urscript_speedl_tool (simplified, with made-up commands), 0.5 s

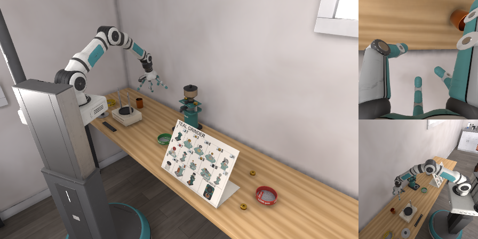R -230 754 1788, 11 97 22, 15 -24 96, 74, tips 0 -45 147, 111 -36 131, 26 37 147, -26 36 147, -113 -36 129. Base. Camera 983, -2 51 86, 100 4 0

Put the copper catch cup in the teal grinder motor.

speedl(in_tool([0.194, 0.059, 0.122, -0.28, 0.05, 0.21]), a=5)
rq_move(135)
set_thumb([0.000, 0.000, 0.000])
set_index([0.000, 0.000, 0.000])
set_middle([0.000, 0.000, 0.000])
set_ring([0.000, 0.000, 0.000])
set_little([0.000, 0.000, 0.000])
set_base([0.000, 0.000, 0.000])
